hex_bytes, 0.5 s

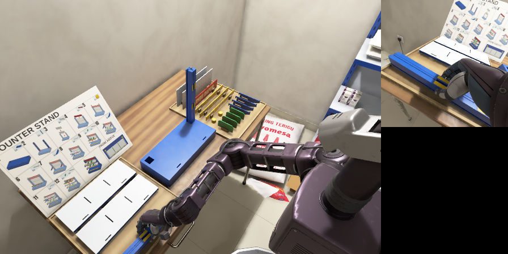R -142 837 320, -25 91 -33, -83 -3 56, 23, tips 14 20 105, 18 56 105, 3 55 105, -11 54 102, -23 53 92. Base. Camera 873, 0 72 70, 100 0 0

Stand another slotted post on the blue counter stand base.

8368AB68680A7506E3E607E77F98088008008008008008008008008007FA7F4803800800800
